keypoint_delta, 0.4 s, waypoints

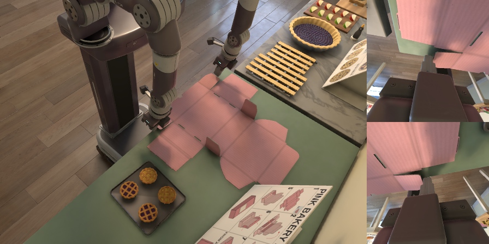R -54 847 586, -17 97 15, -66 0 -75, 0. L 208 847 886, -17 97 16, -66 1 -75, 0. Base. Camera 876, 6 81 58, 100 -7 0

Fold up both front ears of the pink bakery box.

R504503506501500501501500501 L495504495500500500500500500 B500500500
